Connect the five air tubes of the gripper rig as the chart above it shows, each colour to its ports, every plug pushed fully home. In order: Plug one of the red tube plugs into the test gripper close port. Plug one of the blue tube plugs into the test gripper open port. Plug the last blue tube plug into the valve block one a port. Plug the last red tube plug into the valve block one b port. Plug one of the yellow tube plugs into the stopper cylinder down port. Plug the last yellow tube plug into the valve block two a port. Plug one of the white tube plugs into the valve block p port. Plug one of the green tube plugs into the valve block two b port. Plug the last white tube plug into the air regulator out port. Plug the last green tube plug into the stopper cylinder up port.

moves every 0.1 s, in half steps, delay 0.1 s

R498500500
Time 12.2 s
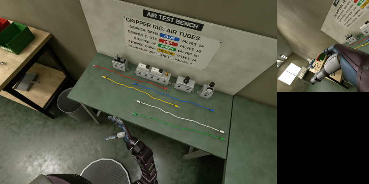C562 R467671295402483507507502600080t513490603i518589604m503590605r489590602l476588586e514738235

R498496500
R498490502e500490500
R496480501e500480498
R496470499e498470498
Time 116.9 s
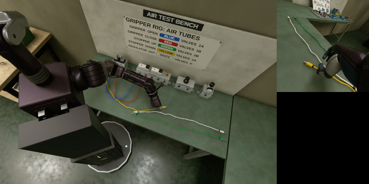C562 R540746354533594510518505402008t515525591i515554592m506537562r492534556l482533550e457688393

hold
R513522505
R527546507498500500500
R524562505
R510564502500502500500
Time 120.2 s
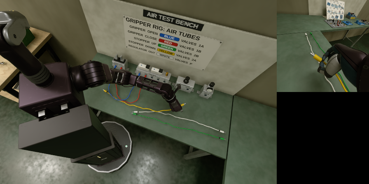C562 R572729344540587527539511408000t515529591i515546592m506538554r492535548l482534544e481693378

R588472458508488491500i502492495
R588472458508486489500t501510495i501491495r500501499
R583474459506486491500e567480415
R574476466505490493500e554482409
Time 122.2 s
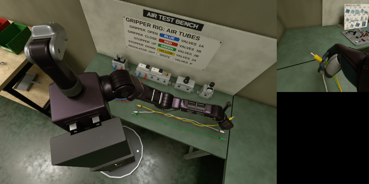C562 R637719316544580541553514416000t514529591i516546592m506538554r492536548l481535544e539687336

B468462500
B475470499
B482479499
B491490500
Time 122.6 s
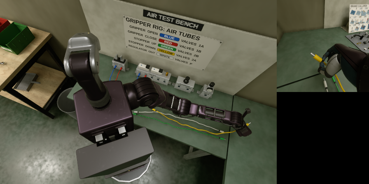C562 R658720308543580541553514416000t514529591i516546592m506538554r492536548l481535544e559687328

hold
hold
R496496501
hold
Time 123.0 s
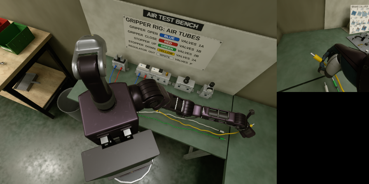C562 R660719307544580541553514416000t514529591i516546592m506538554r492536548l481535544e562687327

hold
hold
hold
hold
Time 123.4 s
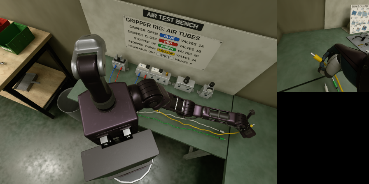C562 R661720307543580541553514416000t514529591i516546592m506538554r492536548l481535544e563687326

hold
hold
R471506521500496502500
R441514543499490506500
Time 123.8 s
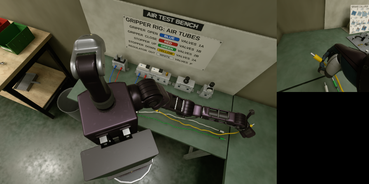C562 R661719307544580541553514416000t514529591i516546592m506538554r492536548l481535544e563687326

R421518560498484510500l501499500
R414520567500480512500t501507497i501494497
R412524566500476512500t502508496i502493496m500500499r500500499
R412526566500476512500t502509496i502492496l500500499
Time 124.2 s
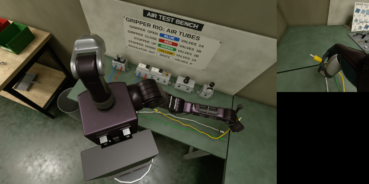C562 R646723318534583544560517422000t514529591i516546592m506538554r492536548l482535544e551694334

R409526568499476514500t502510495i501491495
R409524568499476514500i500491494
R412524566499476514500t502510495
R411526568499476514500
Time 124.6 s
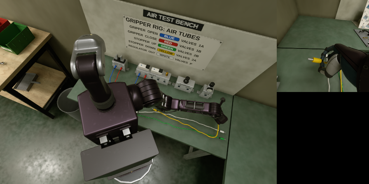C562 R627729332519586548571522433000t513530590i519545592m506538553r492536547l482535543e536700340

R413528569499476514500e438506535
R413528569499478514500e441490562
R415526569499478514500e446476579
R417530571499476514500t503509496i501492495e449464584
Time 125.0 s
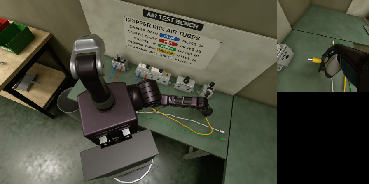C562 R608735346502587549578529445000t513530590i517545592m506538553r492536547l482535543e522701348

R421534572499476514500t503510495i501491494e454458581
R429538574497478514500e463452576
R451550574498480512500e487450567
R474556570498482510500i501491495e507462546
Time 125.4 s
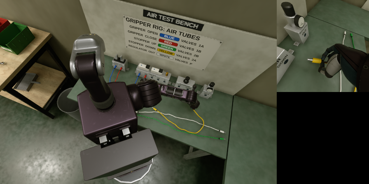C562 R591742361485587547583536458000t513530590i517545592m506538553r492536547l482535543e512693365

R493548556498488508500e517482520
R505534536
R505516515
R501504504
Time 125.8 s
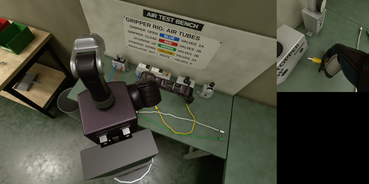C562 R589752373476587544585541466000t513530590i516545592m506537553r492536547l482535543e514688371

Rt503508496i502492495
Rt502506498i501495498l500501500
Rt502505498
Rm500500501l500500501
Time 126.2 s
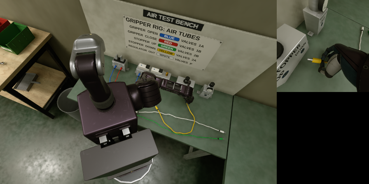C562 R589753374477587544585540465000t513530590i518546592m506537553r492536547l482535543e514688371

Rr500500501
hold
R504504503500506502500
R513510509495518503500
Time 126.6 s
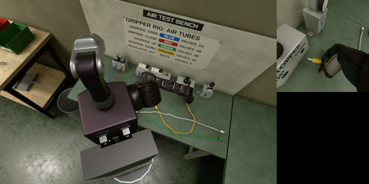C562 R589753374477587544585540465000t513530591i516546592m506537554r492536548l482535543e514688371

R515510515493524503500
R513504519493520503500
R507500516496512501500
R502498509
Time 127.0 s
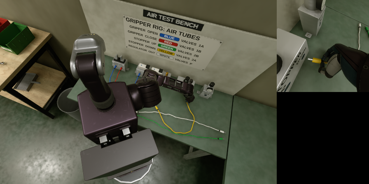C562 R592755377480588544578541453000t512530591i516546592m506538554r492536548l482535544e518685374

hold
hold
hold
R500496502
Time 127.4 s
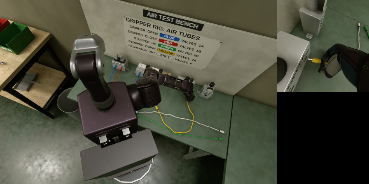C562 R593755378481588543577541451000t512530591i516546592m506538554r492536548l482535544e518684374

R500494502
R499494504
R499498504
R499498504
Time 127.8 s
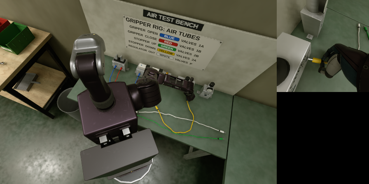C562 R593754379481588544577541451000t513530591i516546592m506538554r492536548l482535544e518684375

R501498504
R499498506
R497496507
R496494509
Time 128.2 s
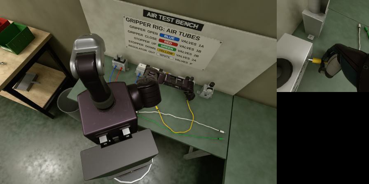C562 R593754380481588543577541451000t512530591i516546592m506538554r492536548l482535544e519683375

R496494509t503506497
R497496507t503507497i501493496r500500499
Rt503508496i501492495m500500499l500500499
Rt504509496i502491495
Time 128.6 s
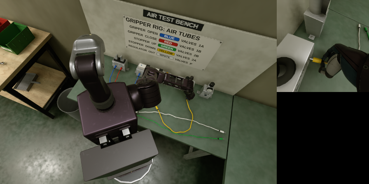C562 R593753381481588543577541451000t512530590i516546592m506538554r492536548l482535544e518683376

Rt504510495i502491494
Ri502490494
Rt504510495
R499498506t504512494i502489493
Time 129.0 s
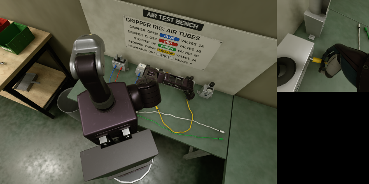C562 R593753381481588543577541451000t512530590i517546592m506537553r492536547l481535543e518683376

R498498510t504513493i502488492
R498498512
R499498514i503487492
R502498519
